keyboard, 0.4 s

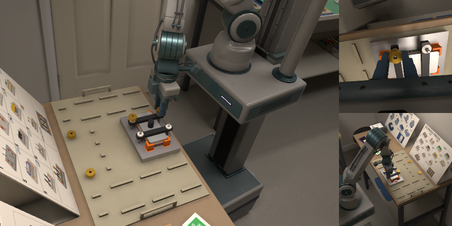R 64 663 762, 0 100 -1, 40 0 -92, 23. Base. Camera 746, 9 66 75, 99 -14 0

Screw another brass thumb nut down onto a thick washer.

> d1 f1 e48 x23
